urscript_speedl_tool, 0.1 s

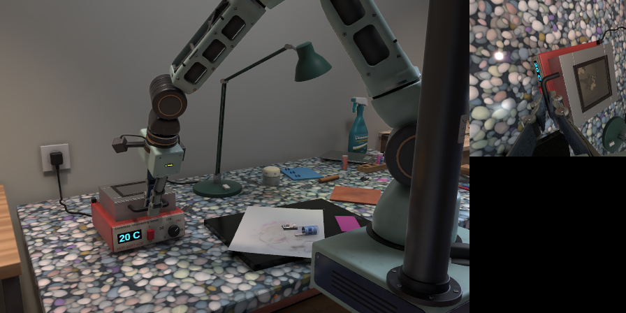R -188 315 874, -22 90 36, -49 -43 76, 9. Base. Camera 1176, 0 22 97, 100 0 0

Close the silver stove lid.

speedl(in_tool([0.000, 0.000, 0.000, 0.00, 0.00, 0.00]), a=5)
rq_move(244)
set_base([0.000, 0.000, 0.00])
